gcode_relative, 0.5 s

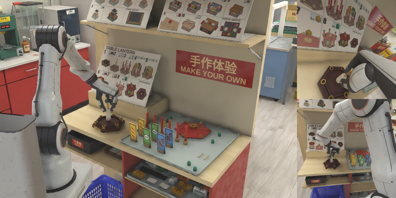R 656 -8 108, 5 3 -100, 45 -89 -1, 9, tips 22 44 177, 23 86 178, 9 64 89, -15 61 79, -31 60 72. Base. Camera -814 -572 831, 90 21 -39, 22 -97 0

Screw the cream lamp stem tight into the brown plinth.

G91 G1 X-0.3 Y2.5 Z-0.1 A-0.4 B-0.2 C-37.6 S0.0
